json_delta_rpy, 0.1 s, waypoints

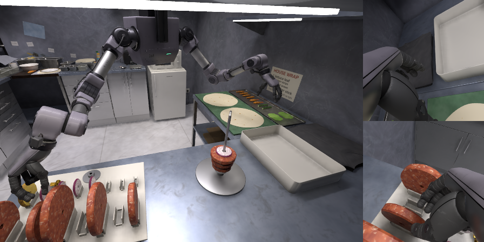R 495 -719 148, 45 1 -89, -35 -92 -19, 27, tips 15 26 125, 22 68 125, 5 68 126, -11 40 66, -27 38 59. L 592 424 207, 0 0 -100, -100 0 0, 96, tips 15 12 123, 26 -105 124, 5 -106 125, -16 -106 122, -40 -102 103. Base. Camera 1020 -592 590, -67 55 -50, 63 78 1

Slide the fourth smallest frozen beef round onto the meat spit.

{"right": {"position": {"x": 3.0, "y": -1.2, "z": -6.3}, "rotation": {"roll": 0.3, "pitch": -0.1, "yaw": 0.2}, "thumb": {"thumb_x": 0.1, "thumb_y": -0.2, "thumb_z": 0.0}, "index": {"index_x": -0.4, "index_y": 0.1, "index_z": 0.0}, "ring": {"ring_x": -0.1, "ring_y": 0.0, "ring_z": 0.1}, "little": {"little_x": -0.3, "little_y": 0.1, "little_z": 0.2}}, "left": {"position": {"x": 0.1, "y": 0.3, "z": 0.2}}, "base": {"forward": -0.3, "left": 0.1, "turn_left": 0.0}}
